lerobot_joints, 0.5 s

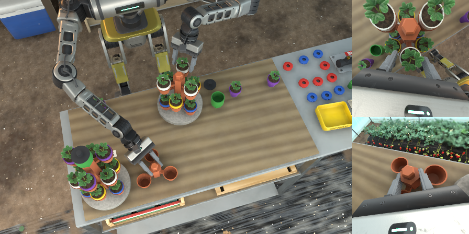R joints 85 20 -109 58 -104 18 25, 706 -71 66, 69 40 -60, 50 -87 0, 42. L joints 94 53 -70 126 -84 90 28, 381 141 232, 24 -24 -94, -71 -70 0, 66. Torso joints 364. Base. Camera 1114 -66 1325, -43 10 -90, 27 96 -3
{"right_j1.pos": 85.1, "right_j2.pos": 19.7, "right_j3.pos": -109.1, "right_j4.pos": 58.1, "right_j5.pos": -103.9, "right_j6.pos": 18.3, "right_j7.pos": 24.9, "right_grip.pos": 38, "left_j1.pos": 94.1, "left_j2.pos": 53.4, "left_j3.pos": -70.2, "left_j4.pos": 125.5, "left_j5.pos": -84.0, "left_j6.pos": 89.9, "left_j7.pos": 28.2, "left_grip.pos": 60, "t1.pos": 364.4, "forward.pos": 0.0, "left.pos": 0.0, "turn_left.pos": 0.0}

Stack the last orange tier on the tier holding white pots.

{"right_j1.pos": 94.5, "right_j2.pos": 24.0, "right_j3.pos": -109.1, "right_j4.pos": 70.9, "right_j5.pos": -105.7, "right_j6.pos": 24.9, "right_j7.pos": 31.2, "right_grip.pos": 29, "left_j1.pos": 99.4, "left_j2.pos": 52.0, "left_j3.pos": -66.5, "left_j4.pos": 120.3, "left_j5.pos": -77.6, "left_j6.pos": 95.6, "left_j7.pos": 26.3, "left_grip.pos": 60, "t1.pos": 364.8, "forward.pos": 0.0, "left.pos": 0.0, "turn_left.pos": 0.0}
